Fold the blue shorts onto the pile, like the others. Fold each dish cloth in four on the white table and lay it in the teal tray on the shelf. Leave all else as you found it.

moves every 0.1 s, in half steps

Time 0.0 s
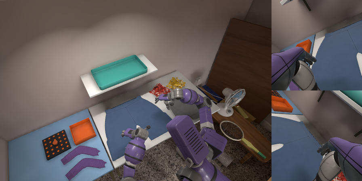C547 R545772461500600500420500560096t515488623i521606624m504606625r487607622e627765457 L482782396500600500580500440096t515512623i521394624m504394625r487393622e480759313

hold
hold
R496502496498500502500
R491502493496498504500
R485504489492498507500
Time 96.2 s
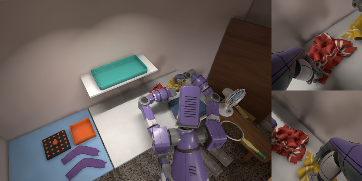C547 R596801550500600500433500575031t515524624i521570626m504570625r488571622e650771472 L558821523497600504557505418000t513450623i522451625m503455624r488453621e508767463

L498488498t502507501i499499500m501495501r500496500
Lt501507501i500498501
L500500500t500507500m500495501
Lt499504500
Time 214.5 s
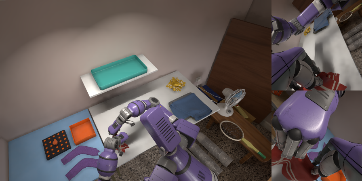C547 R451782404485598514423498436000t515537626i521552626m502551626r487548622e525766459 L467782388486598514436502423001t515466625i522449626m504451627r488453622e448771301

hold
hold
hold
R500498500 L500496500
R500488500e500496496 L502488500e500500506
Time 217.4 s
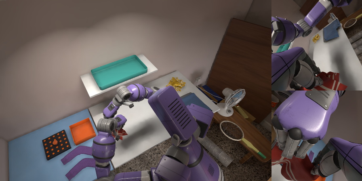C547 R451727404485598515423498436000t515537626i521552626m502551626r487548622e526722448 L468727387484598515436501423001t515466625i522449626m504451627r488453622e454729309

R500458500e507460487 L502458500e512460499
R498462500e509462487 L500460500e514460499
R498470502e511466487 L500468500e516466497
R498476502e513470487 L498474500e518468495
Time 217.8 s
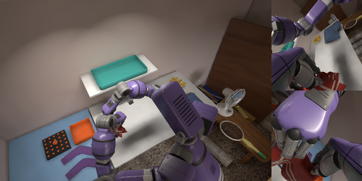C547 R451720404484598515423498436000t515537626i521552626m502551626r487548622e528714445 L468720387484598515436501423001t515466625i522449626m504451627r488453622e457721309

Re509486487 L498488500500500498500e514484497
R498502502500500498500 L498498500e506498502
Le500506504
R498498500500500500500 L500498500500498500500
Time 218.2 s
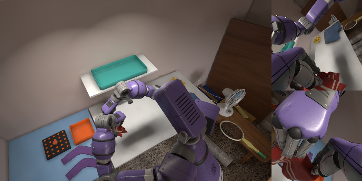C547 R450720404486598514423498436000t515537626i521552626m502551626r487548622e529713443 L467720388486598515436502423001t515466625i522449626m504451627r488453622e459720309

hold
R502496500
hold
hold
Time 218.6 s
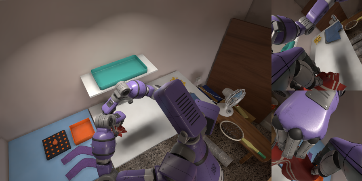C547 R451720404485598514423498436000t515537626i521552626m502551626r487548622e529713444 L467719388485598515437502423001t515466625i522449626m504451627r488453622e459720309

hold
hold
hold
hold
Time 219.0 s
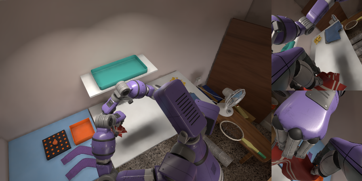C547 R451719404485598514423498436000t515537626i521552626m502551626r487548622e529713444 L467719388485598515437502423001t515466625i522449626m504451627r488453622e459720309

hold
hold
hold
hold
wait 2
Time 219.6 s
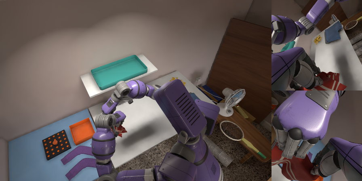C547 R451719404485598514423498436000t515537626i521552626m502551626r487548622e529712444 L467719388485598515437502423001t515466625i522449626m504451627r488453622e459720309

R487478509504500506500 L489476509504498506500
R473456518509500513500 L477454520511498511500
R468444522513498517500 L472442524513496515500
R470446524513498515500 L472444524513496517500
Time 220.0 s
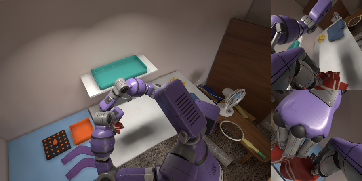C547 R446712407478596520424496435000t515537626i521552626m502551626r487548622e528708442 L463712391479596520438503422001t515466625i522449626m504450627r488453622e458716312

R470444522513498515500 L472444524513496517500
R468444524511500517500 L470442524513496515500
R468446524511500517500 L470442524513496515500
R468446524513498515500 L470440524515496517500
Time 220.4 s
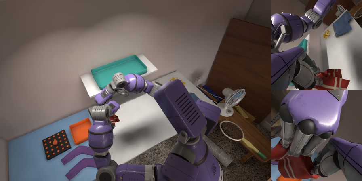C547 R439700412468591527425493434000t515537626i521552626m502551626r487548622e526700439 L456700397469591527439503421001t515466625i522449626m504450627r488453622e458709316

R468446522513498515500 L472442524515496517500
R468446522513500517500 L472440522515496515500
R468446522513500517500 L474442522513496515500
R468446526513498517500 L472440524513496517500
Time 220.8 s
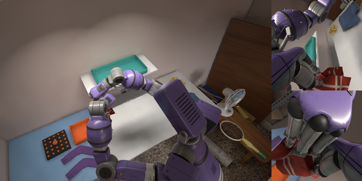C547 R432688417458584534426491433000t515537626i521552626m501551626r487548622e525693435 L450689402459584535441504420001t515466625i522449626m504450627r488453622e459703320

R468446526513498517500 L472440524515496517500
R466448527513500517500 L472442524515496517500
R466450525513500515500 L472442522515496517500
R468452524511498515500 L474444522513496515500
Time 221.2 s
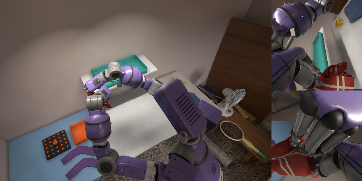C547 R426678421450577540428489432000t515537626i521552626m501552627r487548622e523685429 L444679407450577540442505419001t514466625i521450626m504450627r488452622e460697325

R479470518 L485462515
R491490511504500506500m504485492 L496482506504498506500
L502496502
hold
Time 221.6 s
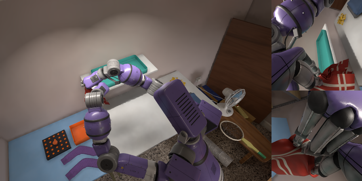C547 R423672424445572543429488430000t515537626i521552626m502552627r487548622e523682427 L441673410446572543443506418001t514466625i521451625m504450627r488452622e461694326

hold
B503501496
B513503485
B527507470
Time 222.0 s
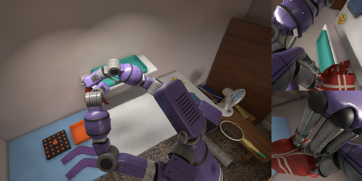C547 R423671426446571544428488432000t515537626i521552626m502552627r487548622e523682428 L441672411446572544442506419001t514466625i521451625m504450627r488452622e459694329

B541510455
B552512444
B559513437
B563513432
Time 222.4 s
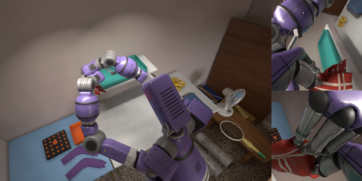C547 R416672456453572552419488443000t515538626i521552626m502552627r487548622e516682442 L432673438454572551430506429001t514466625i521451625m504450627r488452622e438694353

B562513432
Rt506544476 B558512436
B549511446
B539509457
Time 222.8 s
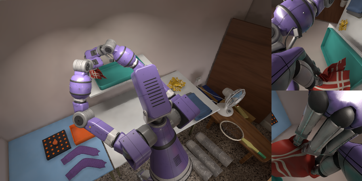C547 R416672489463572559410488458000t515538626i521552626m502552627r487548622e512682460 L428673469463572558419506441001t514466625i521451625m504450627r488452622e419694387

B526506471
B512503486
hold
hold
